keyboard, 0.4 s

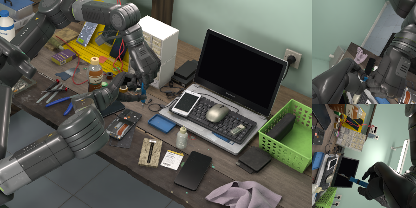R 27 1028 1319, 94 28 19, -12 -24 96, 12, tips 15 28 125, 15 66 125, 6 44 74, -10 41 66, -22 39 60. L 31 989 1310, 12 98 17, -55 -8 83, 3, tips 15 -34 124, 16 -58 126, 7 -45 62, -10 -43 56, -22 -42 51. Camera 1264, 4 63 77, 100 -7 0

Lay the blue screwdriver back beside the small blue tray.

R> x10 thumb 0 7 0 index 0 -5 0 L> x3 thumb 0 1 1
